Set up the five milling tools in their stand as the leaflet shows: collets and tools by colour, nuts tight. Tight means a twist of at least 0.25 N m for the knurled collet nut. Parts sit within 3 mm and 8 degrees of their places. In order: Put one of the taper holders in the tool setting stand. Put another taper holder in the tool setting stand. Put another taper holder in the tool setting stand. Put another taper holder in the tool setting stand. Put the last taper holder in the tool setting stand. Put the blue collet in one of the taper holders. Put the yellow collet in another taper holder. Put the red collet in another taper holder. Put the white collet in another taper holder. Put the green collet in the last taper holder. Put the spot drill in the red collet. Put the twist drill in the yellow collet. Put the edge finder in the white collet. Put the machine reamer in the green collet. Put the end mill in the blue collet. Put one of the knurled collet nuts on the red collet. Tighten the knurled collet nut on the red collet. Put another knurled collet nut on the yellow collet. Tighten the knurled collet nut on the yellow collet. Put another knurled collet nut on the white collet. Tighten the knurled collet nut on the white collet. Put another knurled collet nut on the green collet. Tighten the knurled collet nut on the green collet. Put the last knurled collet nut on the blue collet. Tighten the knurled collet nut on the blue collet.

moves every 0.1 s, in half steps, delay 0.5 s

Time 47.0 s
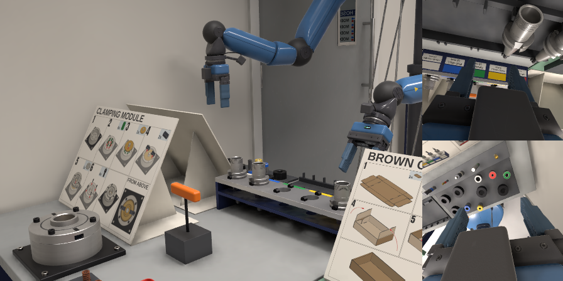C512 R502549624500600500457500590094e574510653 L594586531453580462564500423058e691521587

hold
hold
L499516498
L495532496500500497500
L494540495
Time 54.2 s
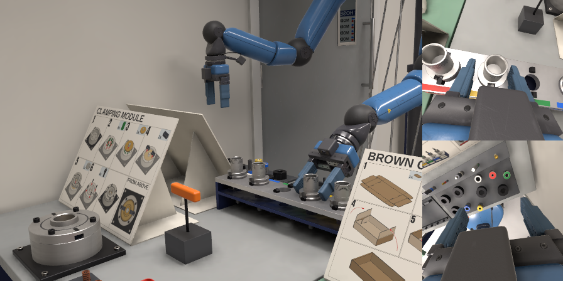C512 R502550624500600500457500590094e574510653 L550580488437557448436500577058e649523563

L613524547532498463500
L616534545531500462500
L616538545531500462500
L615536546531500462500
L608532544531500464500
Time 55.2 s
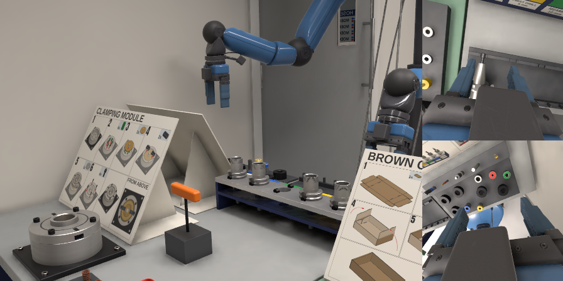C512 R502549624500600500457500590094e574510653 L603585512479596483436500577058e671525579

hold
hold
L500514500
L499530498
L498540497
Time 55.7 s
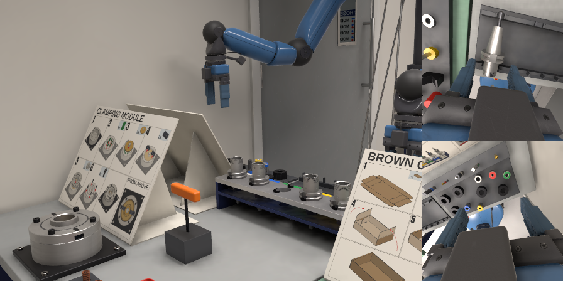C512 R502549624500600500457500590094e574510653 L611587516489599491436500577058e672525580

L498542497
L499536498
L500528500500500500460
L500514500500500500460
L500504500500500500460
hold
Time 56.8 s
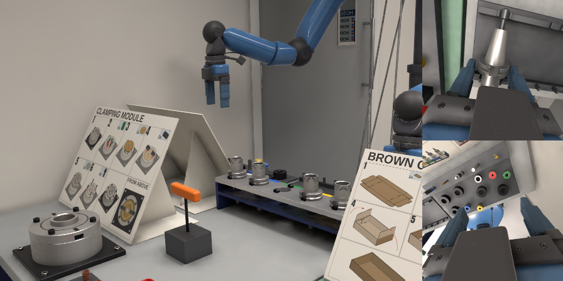C512 R502549624500600500457500590094e574510653 L610600515489599491436500577048e670525578

L474446492482524503500
L449440486466546505500
L427436482451566502500
L411438482439578498500
L406444481428580491500
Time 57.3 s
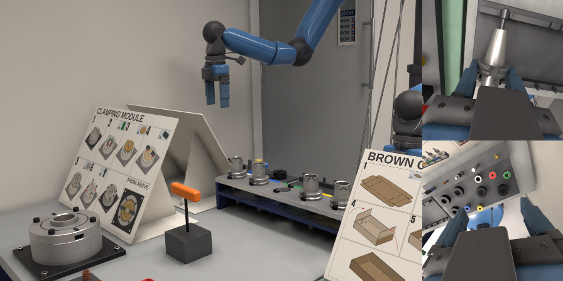C512 R502550623500600500457500590094e574510653 L610597515490599491436500577048e670525579

L407452483422576486500
L409458486421572482500
L406458488420570477500
L404456489420570473500
L403456491419566469500
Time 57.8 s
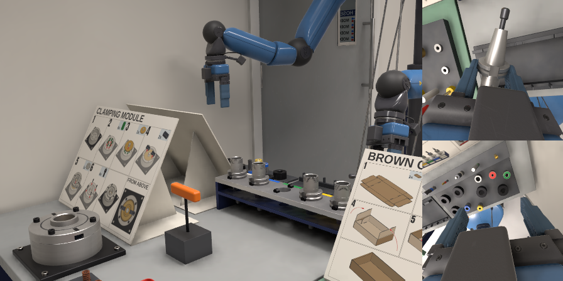C512 R502549624500600500457500590094e574510653 L592581511476588459485538591048e673525579

L400454487417562463500
L400454487414558459500
L408456487415552457500
L419462486415544454500
L439474488421538452500
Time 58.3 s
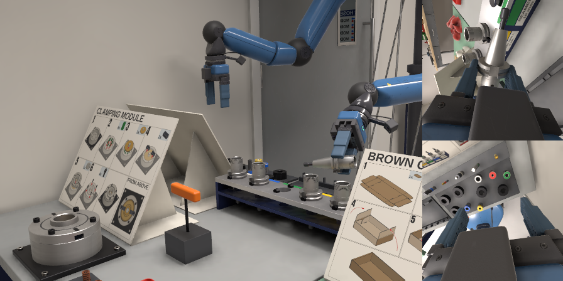C512 R502549624500600500457500590094e574510653 L566570507452551429547583528048e667525575

L461488494430532453500
L480498497448522464500
L492500496468512477500
L499498498483506488500
hold
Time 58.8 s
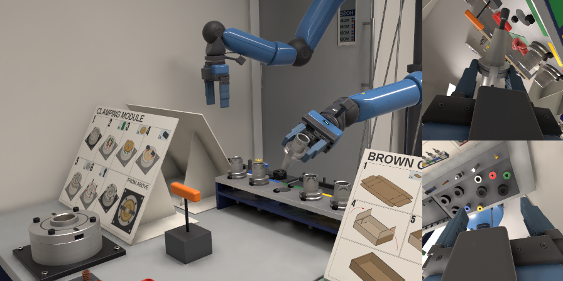C512 R502550624500600500457500590094e574510653 L540559503430518431569542441048e653524570

hold
L500496500
L500498500
L501508502
L503522500
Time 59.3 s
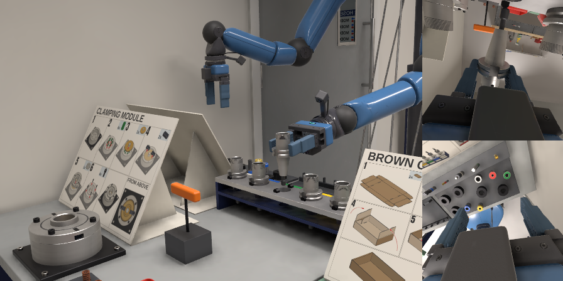C512 R502550623500600500457500590094e574510653 L536559503424514437564500423048e650524568

L503538500
L500552500
L500556500
L501552502
L501536502
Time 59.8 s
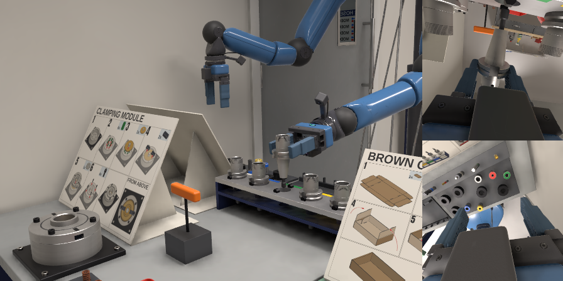C512 R502550624500600500457500590094e574510653 L536562502424514437564500423048e649523568

L501522502
L501512502
L501510502
L500508500
L501508502500500500510
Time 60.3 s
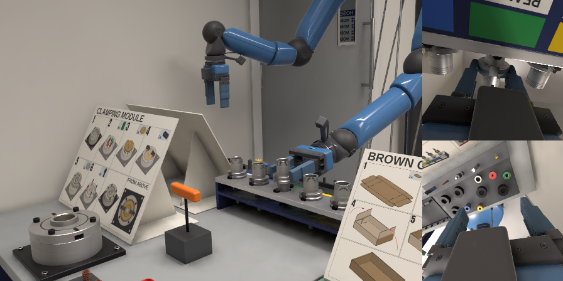C512 R502550623500600500457500590094e574510653 L536577502424514437564500423048e641521564

L501504502
hold
hold
hold
hold
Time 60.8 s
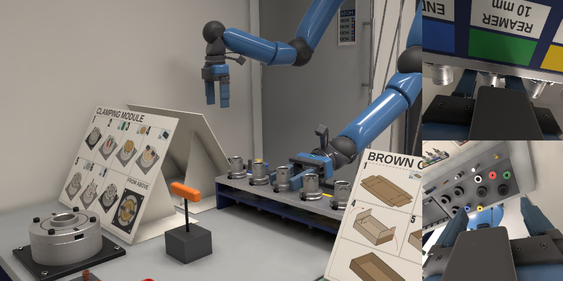C512 R502550624500600500457500590094e574510653 L536580502424514437564500423048e637519563

L509498506
L519494516
L533488530502500503500
L541482542508498507476
L533484560530492520500
L518490577555486536500
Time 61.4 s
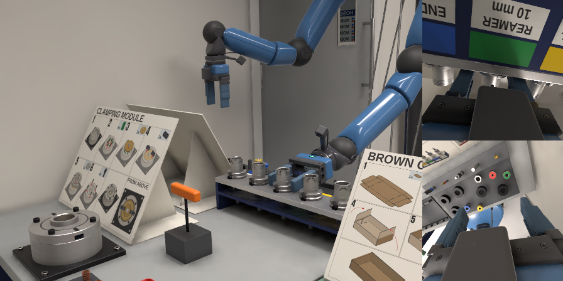C512 R502550624500600500457500590094e574510653 L536580503424514437564500423058e638520563

L505502584571480544500
L498512587581474544500
L493518590584468542500
L490520593586462538500
L486518601587456529500
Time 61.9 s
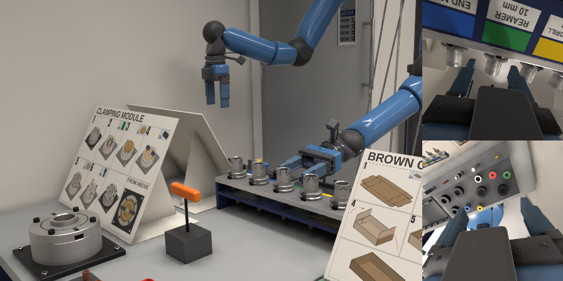C512 R502549624500600500457500590094e574510653 L544577515425516436566521428058e654524572

L483516608587454522500
L484516612586450518500
L485514616585446513500
L486512618582442509500
L487512620581438504500
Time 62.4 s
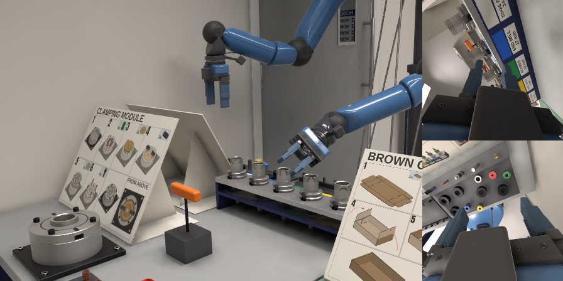C512 R502549624500600500457500590094e574510653 L543581540435539435557582491034e654524576

L490510620577436499500
L489504618572436493500
L492502606563442488500
L494500592552450486500
L495498566536462488500
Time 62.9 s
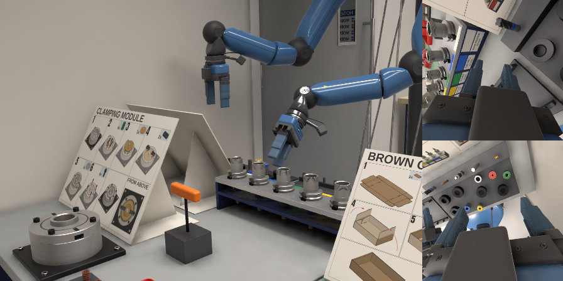C512 R502549624500600500457500590094e574510653 L540585572456577454526560576034e640521582

L496498541523476490500
L498498517512488493500
hold
hold
hold
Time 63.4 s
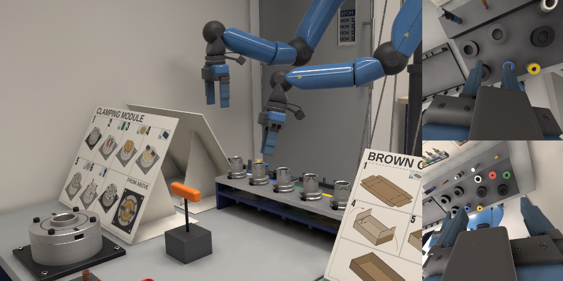C512 R502549624500600500457500590094e574510653 L538586602479597489479507597034e625514587

L500500500
hold
L500506500
L500518500500500503500
L500532500
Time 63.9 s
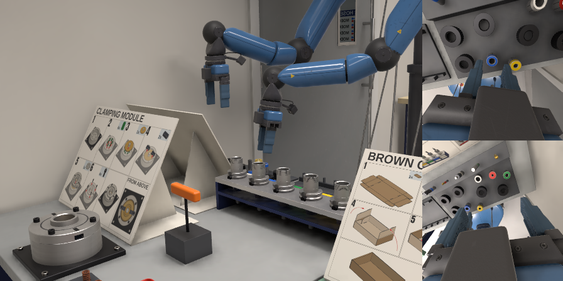C512 R502549624500600500457500590094e574510653 L537586606484599495471500596034e623513588

L502542499
L500538500
L500530500
L500518500500500500465
hold
hold
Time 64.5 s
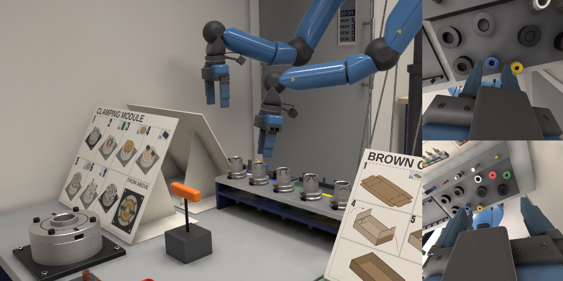C512 R502549624500600500457500590094e574510653 L537591606483598495471500596034e621512588

hold
hold
hold
L500490500
L500470500
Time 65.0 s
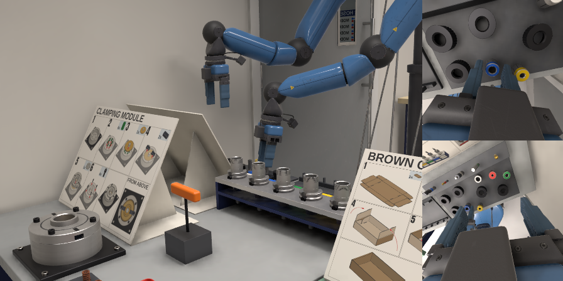C512 R502549624500600500457500590094e574510653 L537597606483598495471500596024e619511589

L496452485500496500500
L493440460502492499500
L490438433502488499500
L486440408500482497500
L484444392499482498500
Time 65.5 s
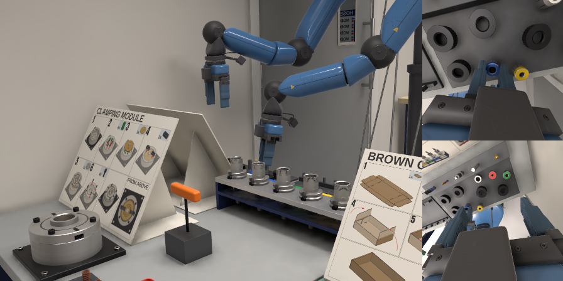C512 R502550624500600500457500590094e574510653 L537594606483598495471500596023e621512588

L480450387497484500500
L481456384496484498500
L481458384497484500500
L482458383497486500500
L485458384497486500500
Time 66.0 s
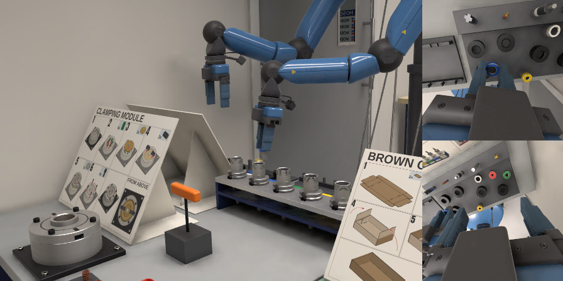C512 R502549624500600500457500590094e574510653 L534577582484599493458500591023e622514580

L485460384497486502500
L487464382497488502500
L487470387498488501500
L487480397500488503500
L492494416501492502500
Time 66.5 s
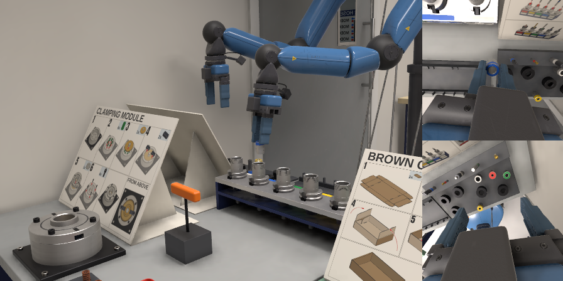C512 R502549624500600500457500590094e574510653 L529566553486598489446502584023e616510569

L495504444503494500500
L496504468
L499502488
hold
hold
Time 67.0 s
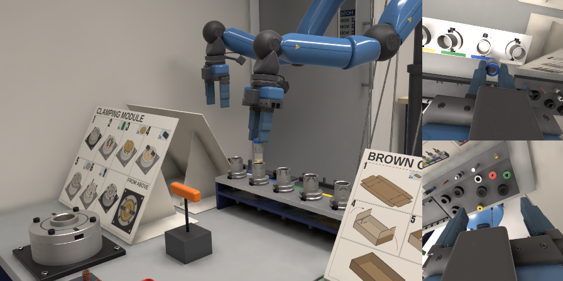C512 R502549624500600500457500590094e574510653 L526560524486598488438501578023e610503556

L501498502
L501500502
L498512501
L498526501
L500532500
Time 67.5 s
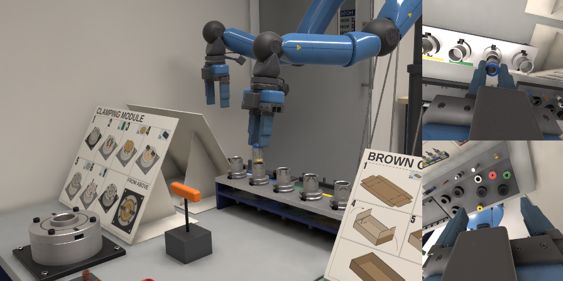C512 R502549624500600500457500590094e574510653 L525561519486598488437500577023e608501554

L500534500
L500530500
L501522502500498500511
L501512502
hold
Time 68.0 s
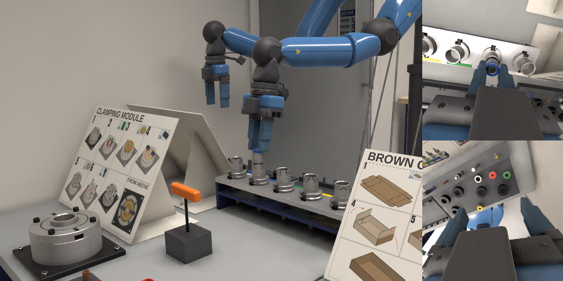C512 R502549624500600500457500590094e574510653 L525566520486598488437500577023e608500554

hold
hold
hold
hold
hold
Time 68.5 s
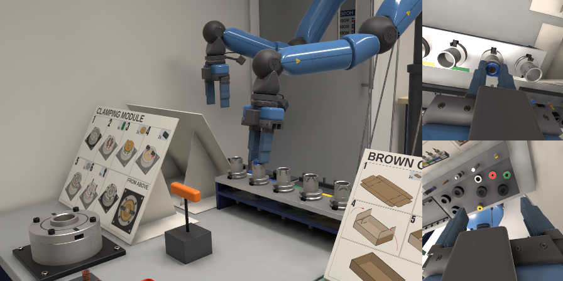C512 R502549624500600500457500590094e574510653 L525571520486598488436500577029e607499553

hold
hold
L499498498
hold
hold
hold
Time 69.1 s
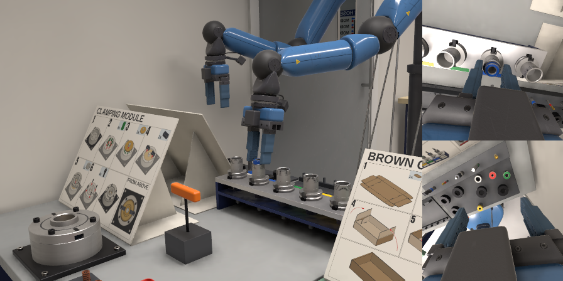C512 R502549624500600500457500590094e574510653 L525572520486598488436500577034e607499553

L501482504500502500500
L501466512500506500500
L503464538499518496500
L503470568497530492500
L505476594496540491500
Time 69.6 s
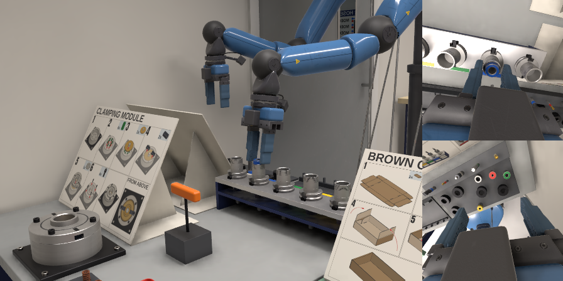C512 R502549624500600500457500590094e574510653 L525571519486598488436500577034e607499553

L510486610496544491500
L509504616499538496500
L509524616503530498500
L509536611504526499500
L507542610506524501500
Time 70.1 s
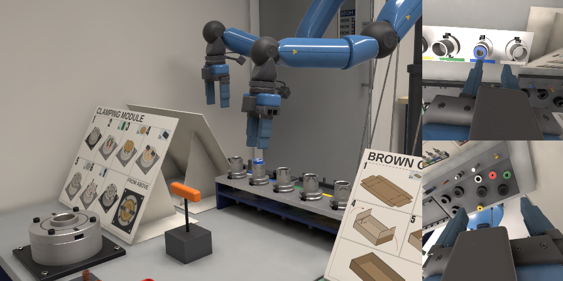C512 R502549624500600500457500590094e574510653 L526563533488599489454504589034e610503560

L509544611506524501500
L510540613504526502500
L513534613503530500500
L513532613501532502500
L513530613502530503500
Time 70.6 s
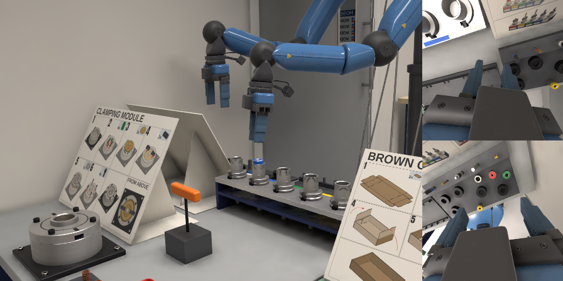C512 R502549624500600500457500590094e574510653 L528570565488599494483504598034e615509573

L514532612502528503500
L511528602504526505500
L509522588505524504500
L506516565504518502500
L506510541502512503500
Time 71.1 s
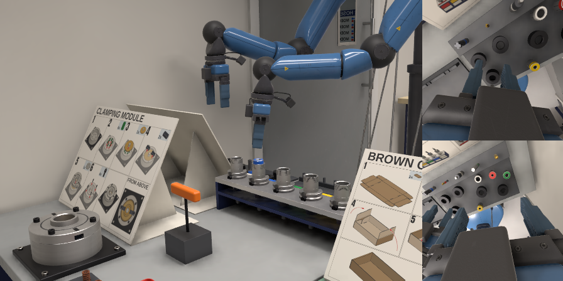C512 R502549624500600500457500590094e574510653 L531580597486599500511502599034e618510584

L506504521
L502500506
hold
hold
L502516499
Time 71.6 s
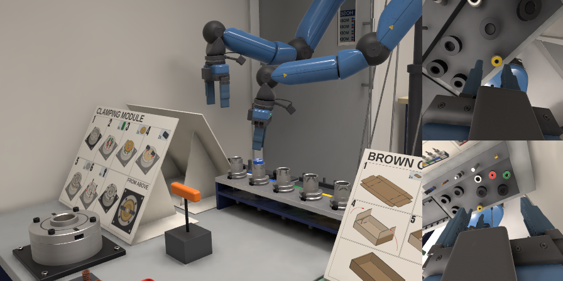C512 R502549624500600500457500590094e574510653 L533586618483598505530500595034e617509591

L502532499
L500538500
L497540500
L500534500
L502520499500502500465
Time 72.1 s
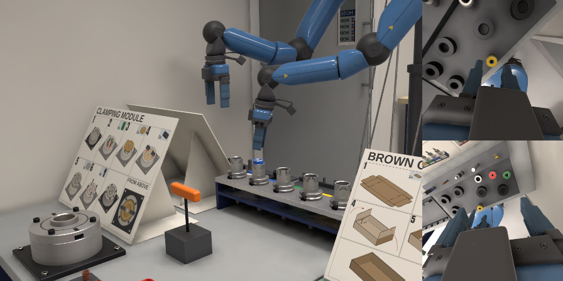C512 R502549624500600500457500590094e574510653 L534587619483598506531500595034e617509592

L502508499
L500502500
hold
hold
hold
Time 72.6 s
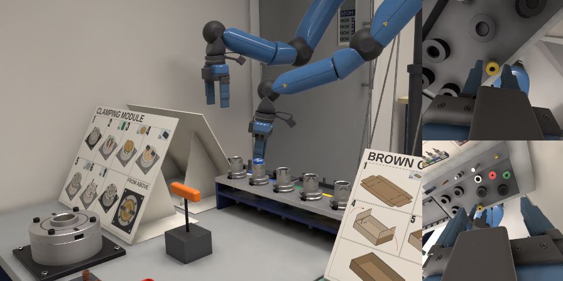C512 R502550624500600500457500590094e574510653 L534597619483598506531500595034e613505593

L500496500
L500484500
L500472497500498500500
L502460483500496500500
L502450463502492499500
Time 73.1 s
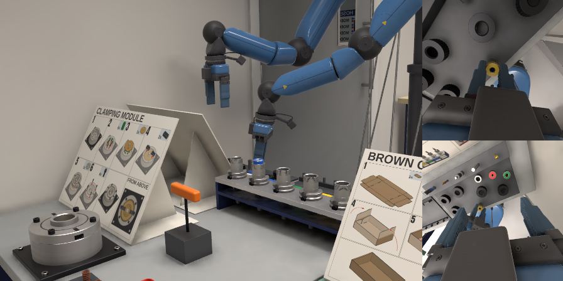C512 R502549624500600500457500590094e574510653 L534597619483598506531500595024e612505593

L505450434502486496500
L507454410501480494500
L511460394501478494500
L514464389502476496500
L516468388502474496500
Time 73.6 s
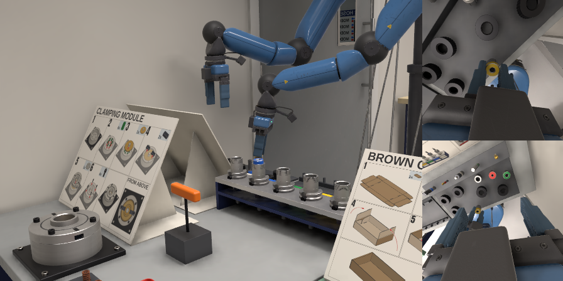C512 R502549624500600500457500590094e574510653 L534588615483598506528499596024e618510590

L516470388500474497500
L513474388499476498500
L512476386497476500500
L512476386497474500500
L512478386497474500500
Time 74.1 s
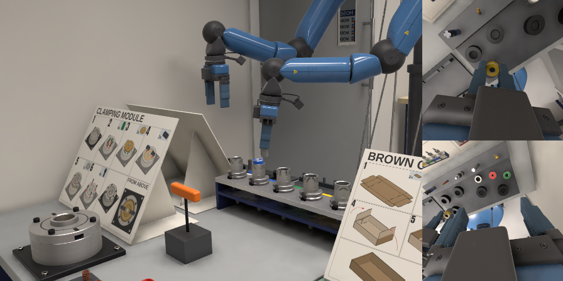C512 R502550624500600500457500590094e574510653 L537577586486599505507496600024e625515578

L512476386497476500500
L515474386497476500500
L517472387498474501500
L520470387498474501500
L520470390497474500500
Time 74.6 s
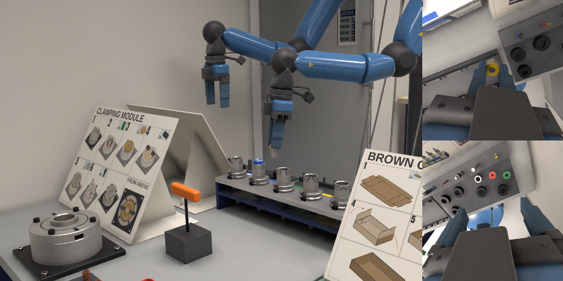C512 R502549624500600500457500590094e574510653 L540571555486599500483497598024e627516568

L520470390497474500500
L519474388497474500500
L516480388496474501500
L514492399497478502500
L512502413498482504500
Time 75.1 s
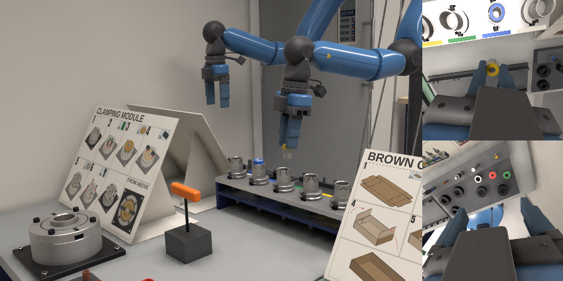C512 R502549624500600500457500590094e574510653 L545563523486599496459498591024e626514557

L509506436497486502500
L507506460497490502500
L504504482
hold
hold
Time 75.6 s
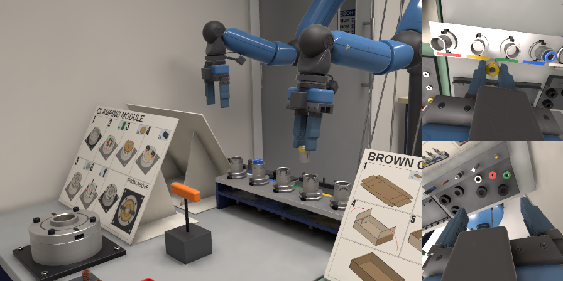C512 R502549623500600500457500590094e574510653 L550560492487599490439499579024e623508545

hold
hold
hold
L500500503
hold
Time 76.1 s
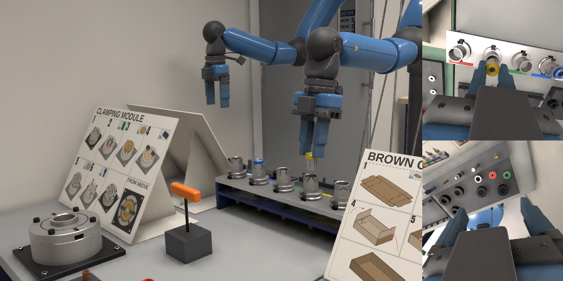C512 R502549624500600500457500590094e574510653 L551561488486598489436500577024e623507542

L501498502
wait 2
L500512500
L500526500
L500534500
L500534500
L500528500
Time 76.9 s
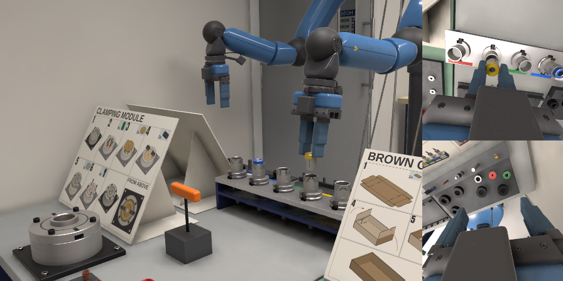C512 R502549624500600500457500590094e574510653 L550561489486598489436500577024e623507543

L500522500500500500511
L500512500
hold
hold
hold
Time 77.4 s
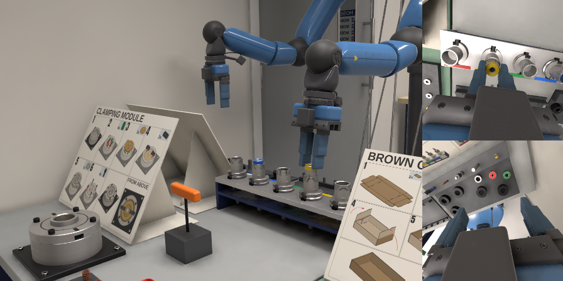C512 R502549624500600500457500590094e574510653 L550569489486598489436500577024e623507543

hold
hold
hold
hold
R517500502500498503500 L502482503500498500500
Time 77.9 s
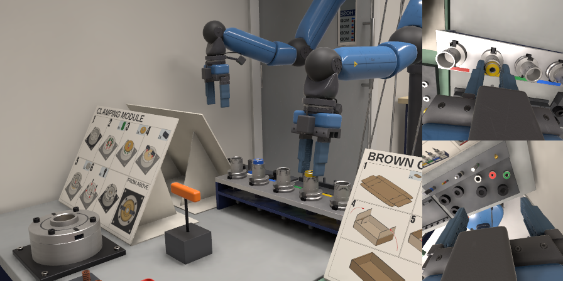C512 R502549624500600500457500590094e574510653 L550571489486598489436500577035e623507542

R536502505498498504500 L503464510502496499500
R560504510496496505500 L510456537505486496500
R580504513496494508500 L519456568508476494500
R596504515496492511500 L526474598508474494500
R604502519496490511500 L529494616508478494500
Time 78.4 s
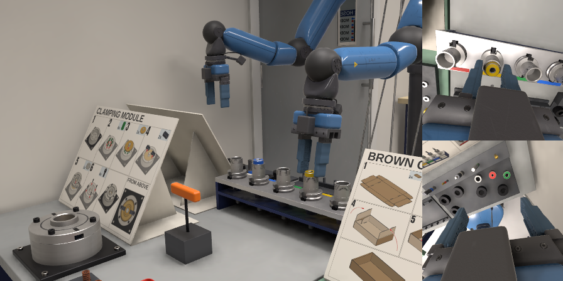C512 R503549624499600500456500590094e575511654 L550570489486598489436500577035e623507543

R607502519496490508500 L531512622508482494500
R608502517495488506500 L530524620507484492500
R606502518496488505500 L527528620507480492500
R606502518498490504500 L525526619505476494500
R595502516498490504500 L523526610505478496500
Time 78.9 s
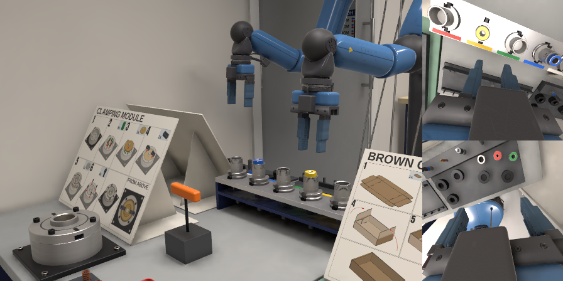C512 R526550627491599496450499587094e598522662 L555562509492599493423499563035e629514553

R581502514497492502500 L522524599506482498500
R558500511498494501500 L517518572506490498500
R536500505500496500500 L509512546506498498500
R517502502499498498500 L504508522
hold
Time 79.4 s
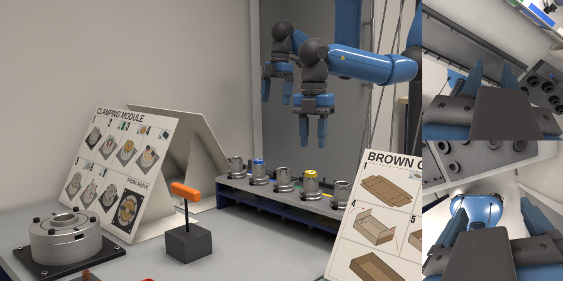C512 R555551632485598491442498581094e626525676 L563568541498600496412500547035e639521567

hold
hold
hold
B504499494
B510498483
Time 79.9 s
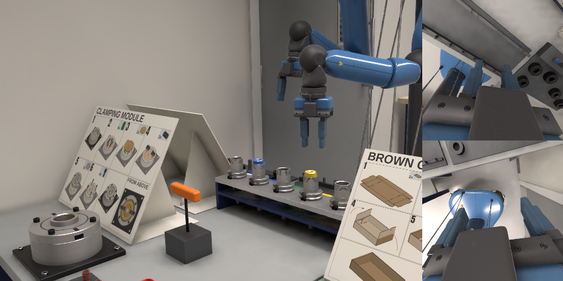C512 R564551634485598489439499579094e634524682 L565571553500600500410500543035e643522570

B518496471
R494502499 B524495461
B529493453
B532492448
B534491444
